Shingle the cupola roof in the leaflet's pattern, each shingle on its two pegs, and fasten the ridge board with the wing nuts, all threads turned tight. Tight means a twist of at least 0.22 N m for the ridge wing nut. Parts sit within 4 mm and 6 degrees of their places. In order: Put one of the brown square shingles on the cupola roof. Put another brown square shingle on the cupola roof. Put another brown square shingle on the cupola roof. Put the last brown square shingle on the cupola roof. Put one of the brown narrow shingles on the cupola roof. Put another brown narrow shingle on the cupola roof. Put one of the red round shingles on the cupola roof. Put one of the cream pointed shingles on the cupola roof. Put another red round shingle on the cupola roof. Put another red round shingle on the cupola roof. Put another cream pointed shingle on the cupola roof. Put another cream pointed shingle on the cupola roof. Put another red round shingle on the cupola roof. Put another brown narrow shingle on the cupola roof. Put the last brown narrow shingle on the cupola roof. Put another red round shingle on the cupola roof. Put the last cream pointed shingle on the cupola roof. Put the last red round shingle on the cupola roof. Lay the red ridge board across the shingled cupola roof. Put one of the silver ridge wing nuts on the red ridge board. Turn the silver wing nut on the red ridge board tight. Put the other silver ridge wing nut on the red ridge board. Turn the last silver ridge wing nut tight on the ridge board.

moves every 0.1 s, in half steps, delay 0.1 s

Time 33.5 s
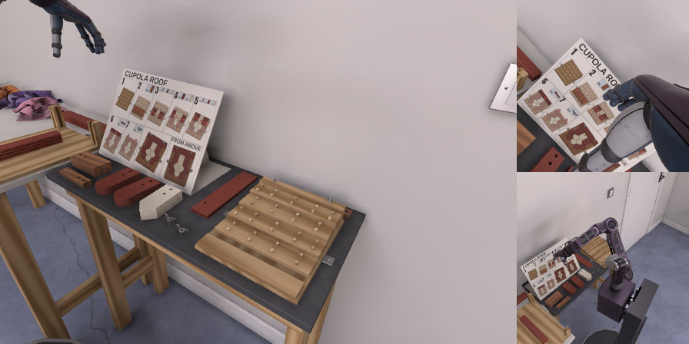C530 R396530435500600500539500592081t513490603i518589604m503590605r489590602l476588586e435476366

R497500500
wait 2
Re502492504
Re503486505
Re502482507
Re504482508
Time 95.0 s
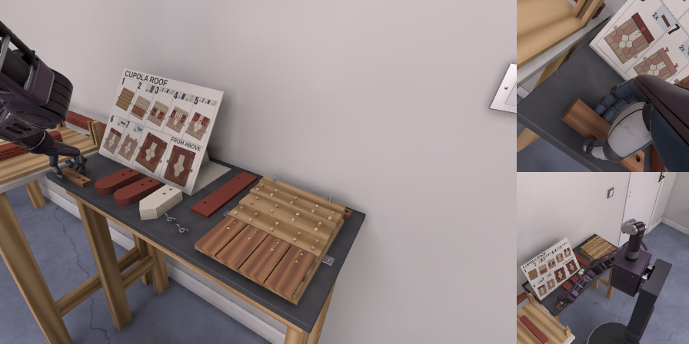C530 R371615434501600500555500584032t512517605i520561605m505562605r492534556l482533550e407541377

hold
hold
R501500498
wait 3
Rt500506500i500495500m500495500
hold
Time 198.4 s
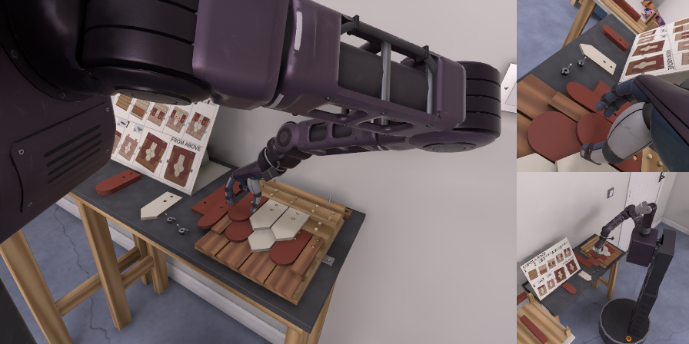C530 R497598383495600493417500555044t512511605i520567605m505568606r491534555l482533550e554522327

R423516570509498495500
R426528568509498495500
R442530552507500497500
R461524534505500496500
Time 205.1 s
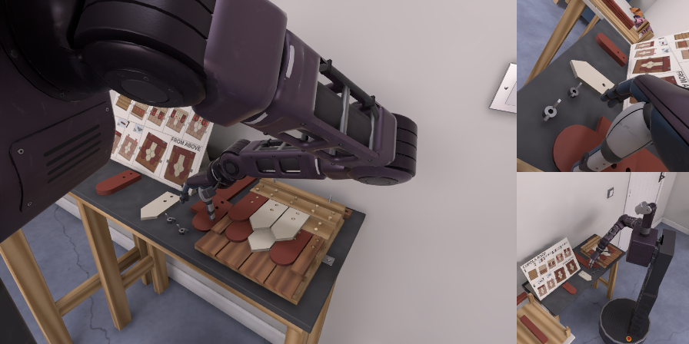C530 R471607388492599507421489560080t513493604i520585605m505586606r491534555l482533550e544541338

R482500478509524511500
R489508486
R495518494
R497524500500502500500
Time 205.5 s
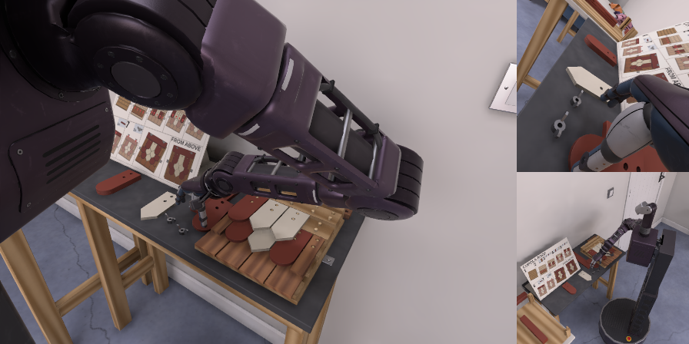C530 R469608385488598513430482569080t513493604i520585605m505586606r491534555l482533550e543548328

R498526501
R498520501500500500500
R499516498
R497510500
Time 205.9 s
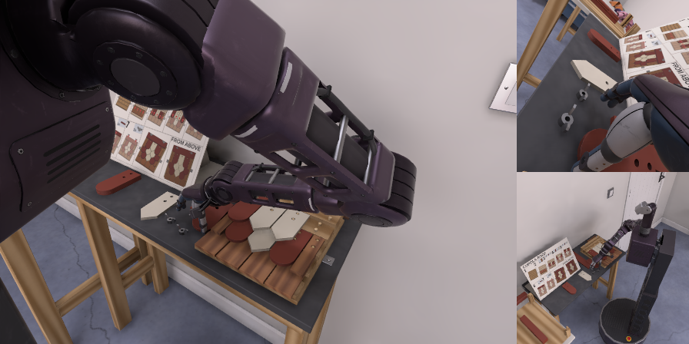C530 R469612385487598512430482569080t513493604i520585605m505586606r491534555l482533550e541550328

R498508501
R495502507
R492500509
R489500514
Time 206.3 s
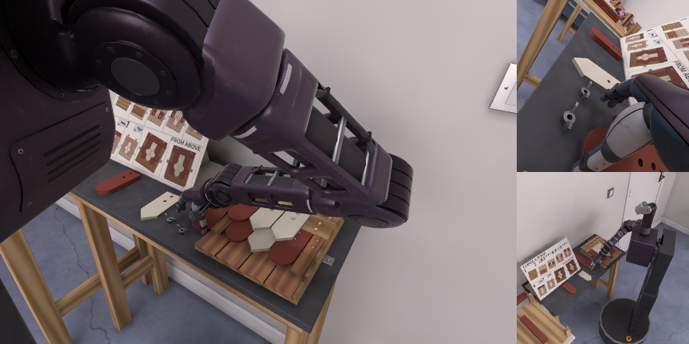C530 R468614386487598512430482569080t513493604i520585605m505586606r491534555l482533550e541551328

R488500517
R487500519
R485498520
R487498519
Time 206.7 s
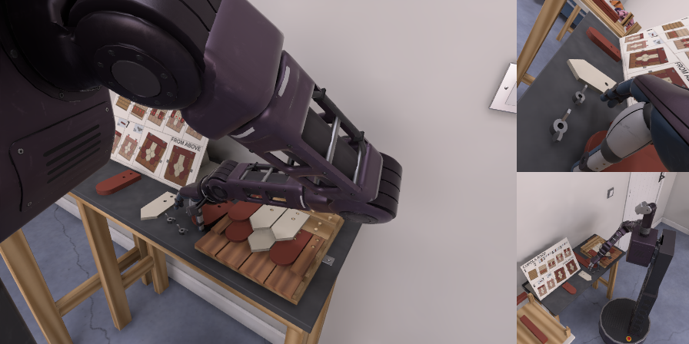C530 R466614389487598512430482569080t513493604i520585605m505586606r491534555l482533550e539552331

R490498516
R492498509
hold
R500496497
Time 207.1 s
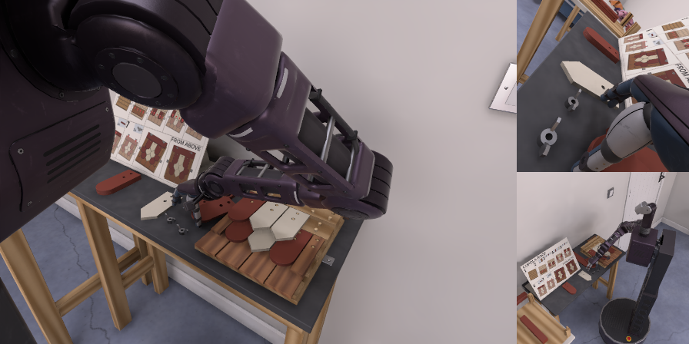C530 R464614392488598512430482569080t513493604i520585605m505586606r491534555l482533550e537552334

R503490495
R502482493
R500472497
R503466500499500498500
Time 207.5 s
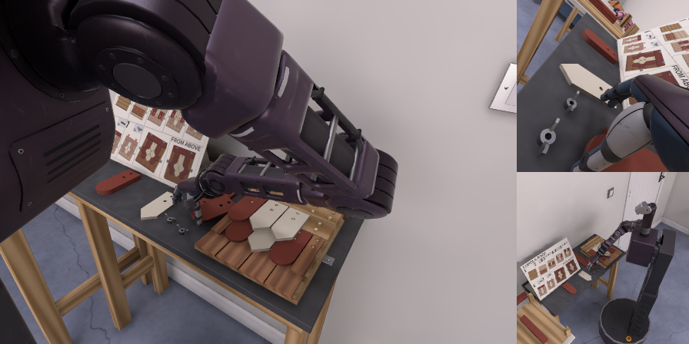C530 R465611391488598512430482569080t513493604i520585605m505586606r491534555l482533550e538552333

R508466504497498497500
R519478508494496492500
R529494513488494489500e512460531
R534502514486494486500e509460534
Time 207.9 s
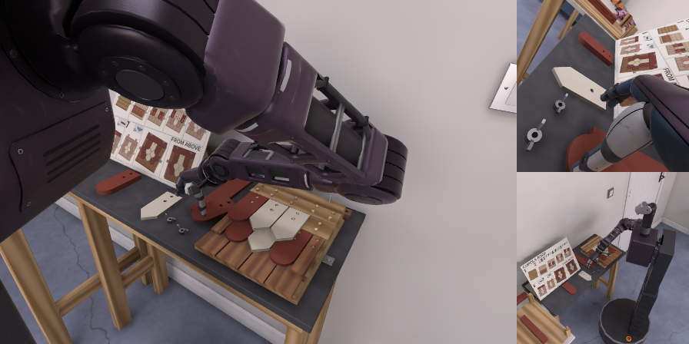C530 R468606392491599509428487569080t513493604i520585605m505586606r491534555l482533550e541547335

R533502515487496487500e507466528
R524502511491496489500
R515502506494498492500
R506500501
